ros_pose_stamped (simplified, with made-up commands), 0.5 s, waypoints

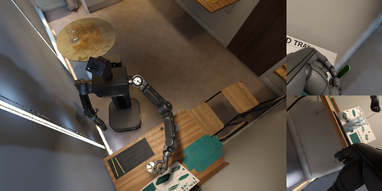R 301 -171 797, 45 4 -89, 56 77 32, 81, tips 13 -10 103, 18 89 104, 3 90 105, -11 90 102, -24 88 86. L 722 248 1144, 30 -93 -19, -95 -31 0, 0, tips 14 -30 90, 16 -44 91, 6 -37 57, -8 -35 50, -18 -33 46. Base. Camera 676 181 2205, -42 5 -91, 13 99 0
right_pose: {position: {x: 0.3009, y: -0.1706, z: 0.7973}, orientation: {x: 0.328, y: 0.916, z: 0.098, w: 0.210}}
right_gripper: {position: 0.0806}
right_thumb: {thumb_x: 0.0126, thumb_y: -0.0104, thumb_z: 0.1033}
right_index: {index_x: 0.0177, index_y: 0.0890, index_z: 0.1043}
right_middle: {middle_x: 0.0033, middle_y: 0.0896, middle_z: 0.1053}
right_ring: {ring_x: -0.0105, ring_y: 0.0899, ring_z: 0.1022}
right_little: {little_x: -0.0236, little_y: 0.0879, little_z: 0.0857}
left_pose: {position: {x: 0.7219, y: 0.2481, z: 1.1438}, orientation: {x: 0.624, y: -0.455, z: 0.513, w: 0.375}}
left_gripper: {position: 0.0000}
left_thumb: {thumb_x: 0.0145, thumb_y: -0.0297, thumb_z: 0.0900}
left_index: {index_x: 0.0158, index_y: -0.0444, index_z: 0.0914}
left_middle: {middle_x: 0.0058, middle_y: -0.0366, middle_z: 0.0567}
left_ring: {ring_x: -0.0083, ring_y: -0.0350, ring_z: 0.0504}
left_little: {little_x: -0.0183, little_y: -0.0333, little_z: 0.0463}
base: {forward: 0.0000, left: 0.0000, turn_left: 0.000}

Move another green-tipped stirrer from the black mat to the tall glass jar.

right_pose: {position: {x: 0.3009, y: -0.1707, z: 0.7973}, orientation: {x: 0.328, y: 0.916, z: 0.098, w: 0.210}}
left_pose: {position: {x: 0.7185, y: 0.2502, z: 1.1079}, orientation: {x: 0.643, y: -0.451, z: 0.489, w: 0.379}}
left_thumb: {thumb_x: 0.0153, thumb_y: -0.0314, thumb_z: 0.0896}
left_index: {index_x: 0.0161, index_y: -0.0419, index_z: 0.0901}
left_middle: {middle_x: 0.0058, middle_y: -0.0366, middle_z: 0.0566}
left_ring: {ring_x: -0.0083, ring_y: -0.0351, ring_z: 0.0502}
left_little: {little_x: -0.0182, little_y: -0.0333, little_z: 0.0464}
base: {forward: -0.0001, left: 0.0002, turn_left: 0.000}
